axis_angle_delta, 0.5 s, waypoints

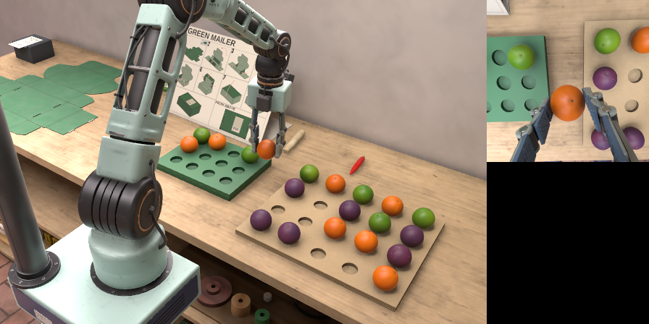R 545 28 142, -1 1 -100, 22 -98 -1, 51. Base. Camera -401 -537 842, 69 46 -56, 56 -83 0

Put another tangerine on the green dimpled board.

position: 5.9 13.5 -2.6; rotation: 0.01 -0.01 1.00 34.6; gripper: 4.8
